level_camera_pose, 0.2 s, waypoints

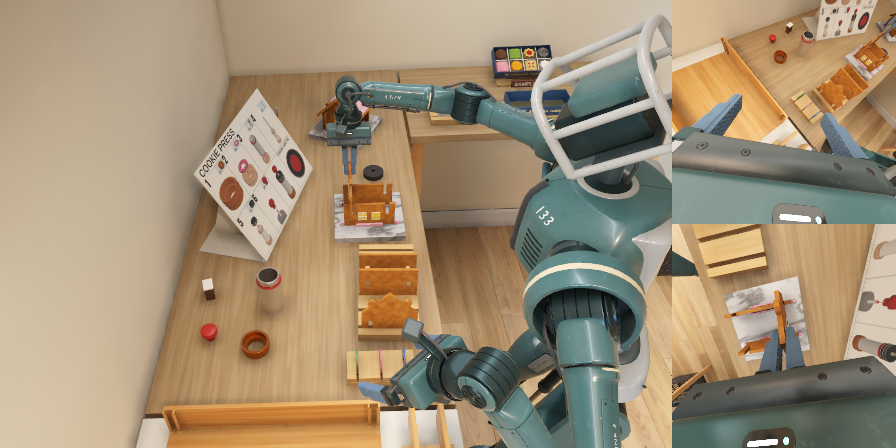R 0 919 1263, 0 97 -23, -100 -1 -2, 7. L 60 774 549, -51 65 57, 74 -2 68, 110. Base. Camera 1092, -3 66 75, 100 4 0
R500730566500597477400499498007 L515694387449565557574498568110 B500500500

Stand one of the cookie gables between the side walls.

R500732566500597477400499498008
